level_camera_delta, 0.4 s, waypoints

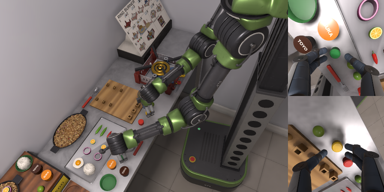R -87 1122 731, 1 100 -4, 46 -4 -89, 43, tips 0 -31 145, 12 30 147, -12 30 146. L -222 1120 477, 1 100 -4, -46 5 89, 43, tips 0 31 145, 12 -30 147, -12 -30 147. Base. Camera 2011, -7 80 59, 100 9 0

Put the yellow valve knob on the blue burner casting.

R506510500499500498501t500500500i500500500m500500500 L500500500500500500499t500501500i500501500m500500500 B500500500
